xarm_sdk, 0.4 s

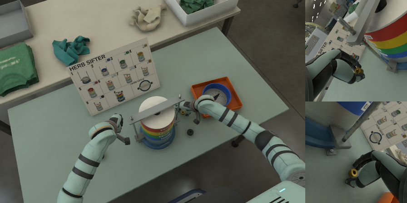R 573 -170 12, 0 0 -100, 86 51 0, 34, tips 13 16 105, 18 63 105, 3 63 105. L 558 165 213, 0 0 -100, -87 50 0, 14, tips 13 -25 104, 18 -51 105, 3 -52 105. Base. Camera 194 154 1062, 43 -18 -89, -43 -90 -3
right.set_servo_cartesian([572.7, -170.2, 12.3, -180.0, -0.2, 120.4])
right.set_gripper_position(362)
right.move_thumb(12.7, 15.7, 104.7)
right.move_index(17.8, 62.7, 105.1)
right.move_middle(3.4, 62.6, 105.3)
left.set_servo_cartesian([558.4, 165.0, 213.0, 179.8, 0.0, -119.7])
left.set_gripper_position(144)
left.move_thumb(13.2, -24.9, 104.4)
left.move_index(18.1, -50.6, 105.2)
left.move_middle(3.3, -51.8, 105.0)
base.move(0.0, 0.0, 0.0)

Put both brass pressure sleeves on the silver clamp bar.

right.set_servo_cartesian([572.7, -170.3, 11.8, -179.9, -0.2, 119.9])
right.set_gripper_position(243)
right.move_thumb(12.7, 22.7, 104.7)
right.move_index(17.8, 57.5, 105.1)
right.move_middle(3.4, 58.4, 105.3)
left.set_servo_cartesian([558.5, 164.3, 213.4, 179.8, 0.0, -120.2])
left.set_gripper_position(5)
left.move_thumb(14.0, -32.4, 102.5)
left.move_index(17.7, -45.4, 103.5)
left.move_middle(3.5, -49.7, 104.2)
base.move(-0.1, 0.1, 0.0)
